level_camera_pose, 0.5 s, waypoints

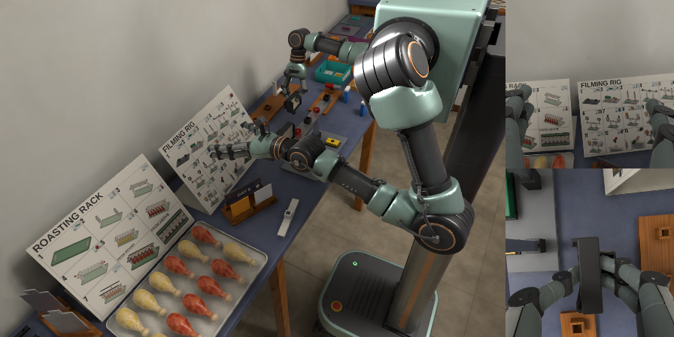R 76 841 1266, -15 96 -22, -83 0 56, 16, tips 0 -16 145, 12 17 146, -12 17 146. L -125 617 759, -81 18 56, 59 11 80, 126, tips 0 75 145, 12 -74 147, -12 -74 147. Base. Camera 1000, -8 69 72, 99 11 0
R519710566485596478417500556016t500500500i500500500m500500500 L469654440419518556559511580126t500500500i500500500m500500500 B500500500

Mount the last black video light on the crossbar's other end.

R539692564484596479417499556001t500525488i500480491m500479491
